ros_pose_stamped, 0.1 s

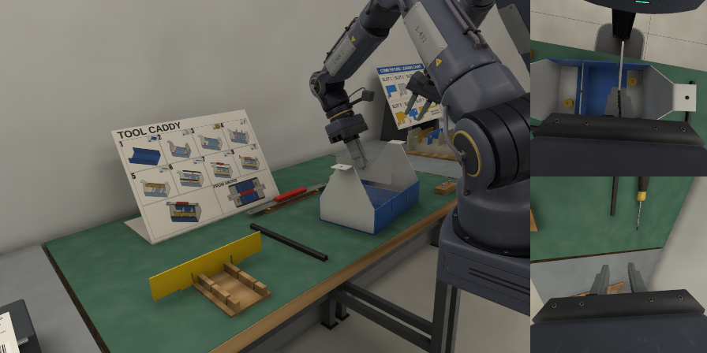R 481 -324 1068, 48 -14 -86, 86 23 45, 31. L 420 35 996, -46 -4 -88, -9 100 0, 2. Base. Camera -103 781 1253, 74 -60 -30, -65 -76 -6
right_pose: {position: {x: 0.4807, y: -0.3243, z: 1.0683}, orientation: {x: 0.613, y: 0.746, z: 0.104, w: 0.239}}
right_gripper: {position: 0.0310}
left_pose: {position: {x: 0.4200, y: 0.0354, z: 0.9962}, orientation: {x: 0.042, y: -0.970, z: 0.012, w: 0.240}}
left_gripper: {position: 0.0023}
base: {forward: 0.0000, left: 0.0000, turn_left: 0.000}

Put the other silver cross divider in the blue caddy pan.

right_pose: {position: {x: 0.4806, y: -0.3244, z: 1.0683}, orientation: {x: 0.612, y: 0.746, z: 0.104, w: 0.239}}
left_pose: {position: {x: 0.4233, y: 0.0329, z: 0.9685}, orientation: {x: 0.058, y: -0.969, z: 0.016, w: 0.241}}
left_gripper: {position: 0.0002}
